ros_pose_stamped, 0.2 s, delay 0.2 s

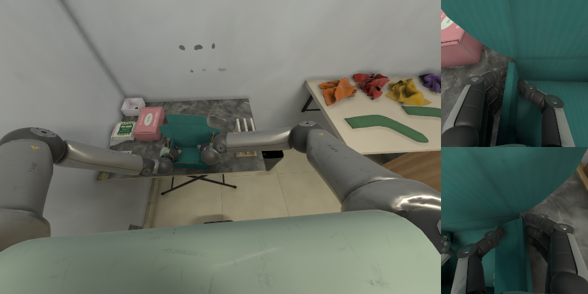R 581 28 55, 66 7 -75, -13 -97 -20, 35, tips 0 -26 144, 23 26 146, 0 26 146, -23 28 146. L 608 233 33, 81 6 -59, -9 -97 -22, 4, tips 0 12 142, 23 -13 146, 0 -10 145, -23 -5 148. Camera 123 -6 752, 54 -4 -84, -8 -100 0
right_pose: {position: {x: 0.5809, y: 0.0279, z: 0.0546}, orientation: {x: -0.929, y: 0.095, z: -0.350, w: 0.073}}
right_gripper: {position: 0.0349}
right_thumb: {thumb_x: 0.0000, thumb_y: -0.0263, thumb_z: 0.1438}
right_index: {index_x: 0.0230, index_y: 0.0258, index_z: 0.1460}
right_middle: {middle_x: 0.0000, middle_y: 0.0263, middle_z: 0.1462}
right_ring: {ring_x: -0.0230, ring_y: 0.0284, ring_z: 0.1460}
left_pose: {position: {x: 0.6084, y: 0.2331, z: 0.0327}, orientation: {x: -0.886, y: 0.090, z: -0.448, w: 0.077}}
left_gripper: {position: 0.0040}
left_thumb: {thumb_x: 0.0000, thumb_y: 0.0120, thumb_z: 0.1421}
left_index: {index_x: 0.0230, index_y: -0.0131, index_z: 0.1461}
left_middle: {middle_x: 0.0000, middle_y: -0.0097, middle_z: 0.1454}
left_ring: {ring_x: -0.0230, ring_y: -0.0051, ring_z: 0.1480}

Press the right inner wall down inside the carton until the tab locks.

right_pose: {position: {x: 0.5797, y: 0.0255, z: 0.0422}, orientation: {x: -0.931, y: 0.050, z: -0.357, w: -0.060}}
right_gripper: {position: 0.0152}
right_thumb: {thumb_x: 0.0000, thumb_y: -0.0146, thumb_z: 0.1412}
right_index: {index_x: 0.0230, index_y: 0.0180, index_z: 0.1445}
right_middle: {middle_x: 0.0000, middle_y: 0.0172, middle_z: 0.1447}
right_ring: {ring_x: -0.0230, ring_y: 0.0179, ring_z: 0.1446}
left_pose: {position: {x: 0.6077, y: 0.2333, z: 0.0269}, orientation: {x: -0.882, y: 0.096, z: -0.457, w: 0.067}}
left_gripper: {position: 0.0000}
left_thumb: {thumb_x: 0.0000, thumb_y: -0.0058, thumb_z: 0.1330}
left_index: {index_x: 0.0230, index_y: -0.0010, index_z: 0.1408}
left_middle: {middle_x: 0.0000, middle_y: 0.0000, middle_z: 0.1413}
left_ring: {ring_x: -0.0230, ring_y: 0.0126, ring_z: 0.1395}
